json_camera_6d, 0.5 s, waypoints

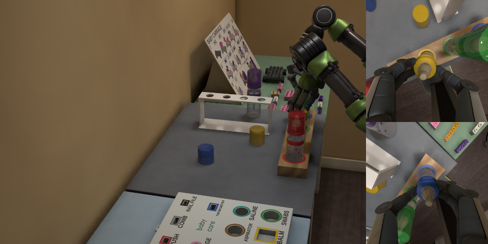R 411 -120 1725, 8 90 43, 90 -25 36, 35, tips 0 -26 145, 12 26 146, -12 26 146. L 363 -33 1558, -14 82 55, 72 -29 63, 35, tips 0 23 143, 12 -28 147, -12 -28 146. Base. Camera 831, -5 -89 -45
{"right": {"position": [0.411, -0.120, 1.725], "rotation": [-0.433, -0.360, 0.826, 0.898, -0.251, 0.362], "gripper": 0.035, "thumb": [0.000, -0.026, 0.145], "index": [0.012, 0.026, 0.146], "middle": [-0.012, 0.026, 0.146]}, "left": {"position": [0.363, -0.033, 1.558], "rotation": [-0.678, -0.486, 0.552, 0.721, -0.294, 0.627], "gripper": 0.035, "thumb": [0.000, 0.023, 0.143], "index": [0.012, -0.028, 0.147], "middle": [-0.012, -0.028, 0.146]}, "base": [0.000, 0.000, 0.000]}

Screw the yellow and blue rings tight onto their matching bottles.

{"right": {"position": [0.410, -0.126, 1.724], "rotation": [0.066, -0.414, 0.908, 0.996, -0.029, -0.085], "gripper": 0.020, "thumb": [0.000, 0.004, 0.132], "index": [0.012, -0.003, 0.135], "middle": [-0.012, -0.003, 0.134]}, "left": {"position": [0.364, -0.031, 1.560], "rotation": [-0.672, -0.491, 0.554, 0.727, -0.300, 0.617], "gripper": 0.020, "thumb": [0.000, -0.006, 0.130], "index": [0.012, 0.000, 0.137], "middle": [-0.012, 0.002, 0.136]}, "base": [0.000, 0.000, 0.000]}
